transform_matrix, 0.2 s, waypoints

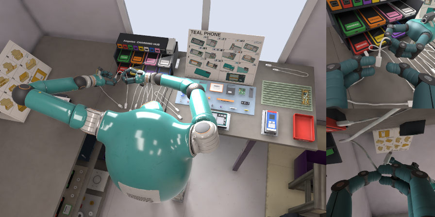R 443 304 123, -2 100 2, -100 -2 6, 0, tips 0 -7 130, 12 4 131, -12 4 131. L 411 347 128, 65 -44 -62, -55 -84 2, 18, tips 0 18 130, 12 -17 130, -12 -17 131. Base. Camera -354 -241 1348, 44 18 -88, 21 -97 -9
right matrix: -0.059 -0.998 -0.020 0.443 0.018 -0.021 1.000 0.304 -0.998 0.059 0.019 0.123; gripper: 0.000; thumb: 0.000 -0.007 0.130; index: 0.012 0.004 0.131; middle: -0.012 0.004 0.131
left matrix: 0.528 -0.546 0.650 0.411 -0.326 -0.837 -0.439 0.347 0.784 0.020 -0.620 0.128; gripper: 0.018; thumb: 0.000 0.018 0.130; index: 0.012 -0.017 0.130; middle: -0.012 -0.017 0.131
base: 0.000 0.000 0.000

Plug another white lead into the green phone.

right matrix: -0.057 -0.998 -0.020 0.443 0.019 -0.021 1.000 0.305 -0.998 0.056 0.020 0.126; thumb: 0.000 -0.001 0.126; index: 0.012 -0.001 0.128; middle: -0.012 -0.001 0.129
left matrix: 0.525 -0.545 0.653 0.412 -0.325 -0.838 -0.438 0.347 0.786 0.018 -0.617 0.130; thumb: 0.000 0.018 0.129; middle: -0.012 -0.017 0.130
